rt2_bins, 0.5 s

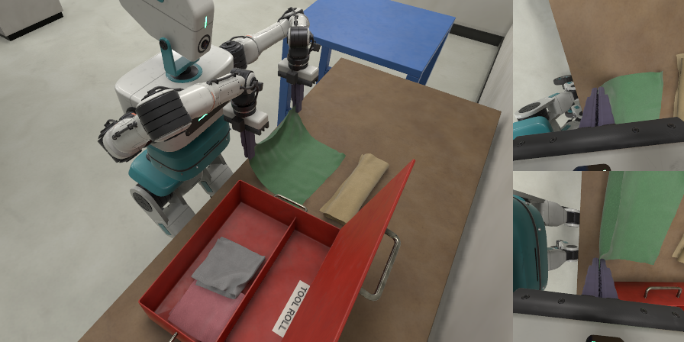R 274 25 108, 9 0 -100, 100 -3 9, 2. L 285 301 109, 9 0 -100, 99 -5 9, 2. Base. Camera 711 -583 904, -36 54 -76, 82 57 1

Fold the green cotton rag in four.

0 140 127 128 128 134 124 245 144 128 131 128 134 125 254 128 128 128
